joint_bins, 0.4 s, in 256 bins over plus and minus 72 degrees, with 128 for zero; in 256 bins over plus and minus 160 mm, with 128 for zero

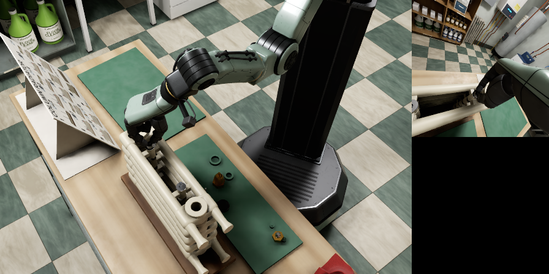R joints 19 36 88 -29 -97 42, 679 -299 266, 0 0 -100, 32 -95 0, 0, tips 11 46 147, 22 68 149, 8 52 85, -14 49 76. Torso joints 792. Base. Camera 1227 77 1126, -56 -23 -79, -38 93 0

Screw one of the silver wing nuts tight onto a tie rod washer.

124 140 106 113 114 168 8 128 125 128 128 130 129 128 128 129 128 128 130 128 128 128 128
